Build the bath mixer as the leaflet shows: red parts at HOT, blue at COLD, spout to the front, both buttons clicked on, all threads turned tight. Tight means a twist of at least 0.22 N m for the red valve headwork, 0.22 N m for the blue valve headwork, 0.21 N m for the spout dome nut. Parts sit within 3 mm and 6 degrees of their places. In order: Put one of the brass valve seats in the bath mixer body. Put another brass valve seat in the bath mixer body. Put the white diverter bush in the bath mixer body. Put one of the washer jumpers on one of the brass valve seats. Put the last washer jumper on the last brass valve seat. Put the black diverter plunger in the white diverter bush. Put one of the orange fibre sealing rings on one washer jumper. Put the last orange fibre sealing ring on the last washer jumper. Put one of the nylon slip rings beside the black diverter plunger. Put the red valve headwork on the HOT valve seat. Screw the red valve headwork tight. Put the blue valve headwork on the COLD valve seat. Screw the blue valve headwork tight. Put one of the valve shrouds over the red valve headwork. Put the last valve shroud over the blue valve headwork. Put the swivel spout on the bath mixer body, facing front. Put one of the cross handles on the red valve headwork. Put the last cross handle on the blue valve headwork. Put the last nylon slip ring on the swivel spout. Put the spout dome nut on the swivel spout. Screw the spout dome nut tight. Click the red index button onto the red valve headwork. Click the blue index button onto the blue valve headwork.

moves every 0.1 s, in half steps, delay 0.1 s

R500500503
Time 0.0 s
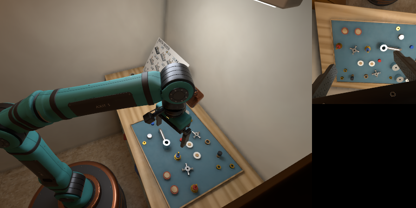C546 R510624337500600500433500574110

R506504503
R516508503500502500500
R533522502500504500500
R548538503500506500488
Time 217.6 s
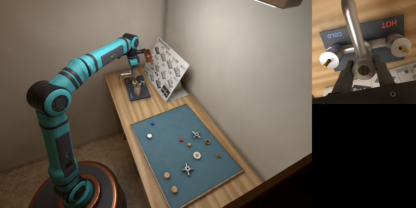C546 R459671491500600500469500595038

hold
hold
hold
R497510501
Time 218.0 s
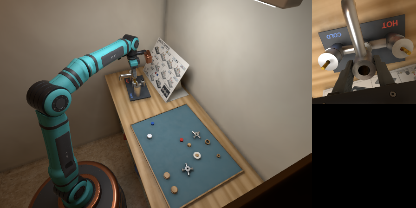C546 R459672491500600500469500595038

R497522501
R497538501
R498546499
R498546499
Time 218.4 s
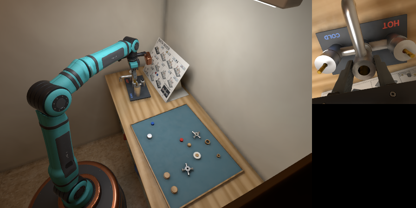C546 R459677491500600500469500595038

R498538499
R498528499
R498520499500500500510
hold
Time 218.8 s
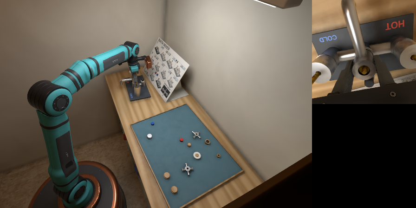C546 R459683491500600500469500595038

hold
hold
hold
hold
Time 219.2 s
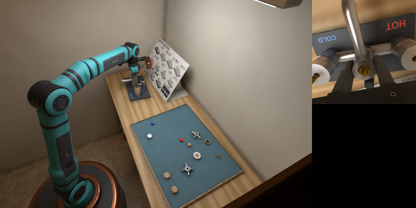C546 R459684491500600500469500595048

R498498499
R498488499
R498472499
R501446496500498500500
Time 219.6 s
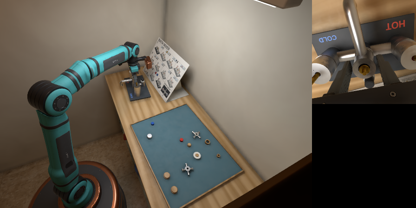C546 R459682491500600500469500595048

R509426486500496500500
R530424460500494500500
R550438433500492500503
R570464410500490500500
